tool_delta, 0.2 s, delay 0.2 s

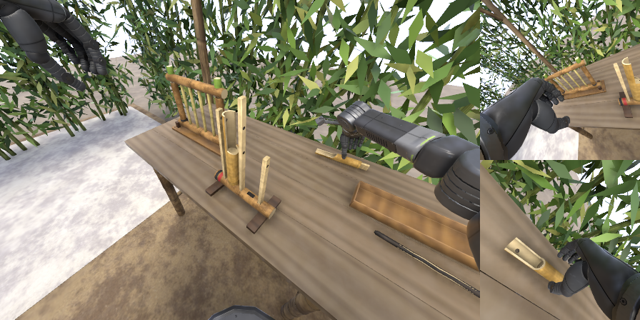R 440 432 521, 21 97 -15, 57 0 82, 57, tips 15 11 124, 21 83 126, 4 83 125, -12 84 121, -27 86 109. L -274 78 315, 6 97 25, -23 26 -94, 35, tips 15 -22 125, 21 -71 125, 4 -72 125, -13 -72 121, -28 -74 110. Base. Camera 490, -1 68 74, 100 1 0

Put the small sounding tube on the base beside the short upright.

R505500523500500500501t500500500i500500500m500499500r500500500l500500500 L500500500500500500501t500500500r500500501l500500500 B500500500
